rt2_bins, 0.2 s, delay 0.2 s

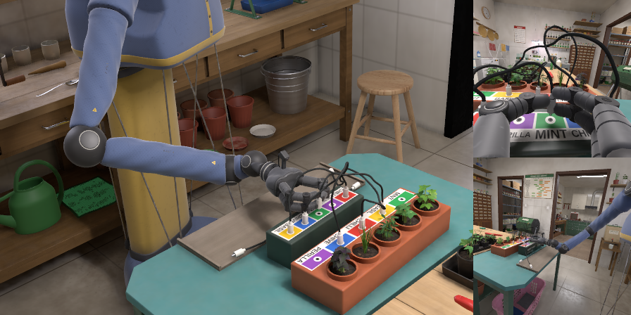R 823 -454 908, 94 -34 -2, -34 -94 2, 3, tips 0 -15 159, 15 9 160, -15 14 160. Base. Camera 1501 -1843 1878, -49 73 -47, 85 52 -7

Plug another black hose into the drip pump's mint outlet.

0 128 128 127 128 128 128 255 128 128 128 128 128 128 128 128 128 128 128 128
